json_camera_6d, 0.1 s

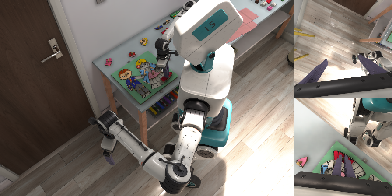R 130 -152 1598, 19 58 79, -33 80 -51, 10. L -134 223 1096, 2 54 84, 28 -81 52, 128. Base. Camera 1304, -2 -54 -84
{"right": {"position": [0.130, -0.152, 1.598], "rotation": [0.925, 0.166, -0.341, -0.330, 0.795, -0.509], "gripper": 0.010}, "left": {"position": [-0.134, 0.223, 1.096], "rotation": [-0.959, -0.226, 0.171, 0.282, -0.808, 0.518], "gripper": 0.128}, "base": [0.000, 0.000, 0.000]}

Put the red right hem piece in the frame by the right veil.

{"right": {"position": [0.129, -0.151, 1.599], "rotation": [0.925, 0.166, -0.341, -0.330, 0.795, -0.509], "gripper": 0.000}, "left": {"position": [-0.134, 0.223, 1.096], "rotation": [-0.959, -0.226, 0.171, 0.282, -0.808, 0.518], "gripper": 0.128}, "base": [0.000, 0.000, 0.000]}
